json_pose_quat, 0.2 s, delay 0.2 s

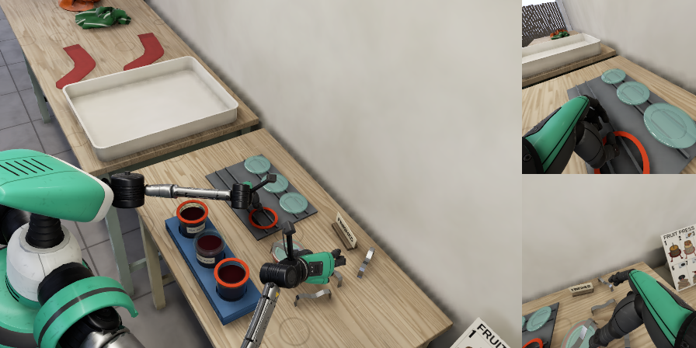R 630 -314 193, 49 58 -65, 77 -64 0, 96, tips 15 -12 123, 24 105 124, 7 107 125, -10 40 66, -21 39 60. L 717 26 38, 44 -13 -89, -29 -96 0, 9, tips 18 -30 106, 18 -65 108, 7 -44 74, -10 -41 66, -22 -39 59. Base. Camera -8 -814 1186, 48 56 -68, 78 -62 5
{"right": {"position": [0.630, -0.314, 0.193], "rotation": [0.175, -0.823, -0.386, -0.377], "gripper": 0.096, "thumb": [0.015, -0.012, 0.123], "index": [0.024, 0.105, 0.124], "middle": [0.007, 0.107, 0.125], "ring": [-0.010, 0.040, 0.066], "little": [-0.021, 0.039, 0.060]}, "left": {"position": [0.717, 0.026, 0.038], "rotation": [0.036, 0.962, -0.141, 0.232], "gripper": 0.009, "thumb": [0.018, -0.030, 0.106], "index": [0.018, -0.065, 0.108], "middle": [0.007, -0.044, 0.074], "ring": [-0.010, -0.041, 0.066], "little": [-0.022, -0.039, 0.059]}, "base": [0.000, 0.000, 0.000]}

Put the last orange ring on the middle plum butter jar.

{"right": {"index": [0.024, 0.106, 0.124], "ring": [-0.010, 0.040, 0.067]}, "left": {"position": [0.719, 0.022, 0.016], "rotation": [0.037, 0.961, -0.144, 0.232], "index": [0.018, -0.065, 0.107], "middle": [0.007, -0.043, 0.073], "little": [-0.021, -0.039, 0.059]}}
